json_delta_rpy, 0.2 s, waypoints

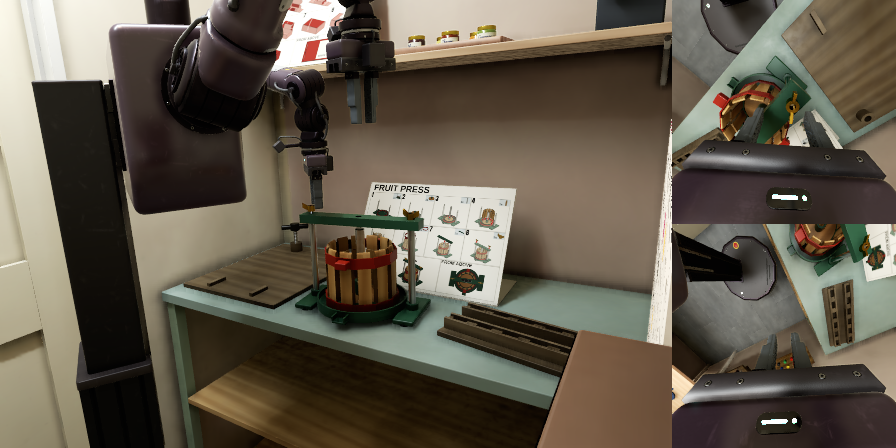R 333 -140 482, 0 0 -100, 99 12 0, 20. L 391 221 272, 0 0 -100, 29 96 0, 58. Base. Camera -75 -865 495, 42 88 -23, 90 -44 -5

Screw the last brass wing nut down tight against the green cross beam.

{"right": {"position": {"x": 1.6, "y": -1.2, "z": -0.6}, "rotation": {"roll": 0.1, "pitch": 0.0, "yaw": 0.0}}, "left": {"position": {"x": 4.0, "y": -29.2, "z": 2.2}, "rotation": {"roll": 0.0, "pitch": 0.1, "yaw": 2.3}, "grip": 0.50}, "base": {"forward": 0.0, "left": -0.1, "turn_left": 0.0}}
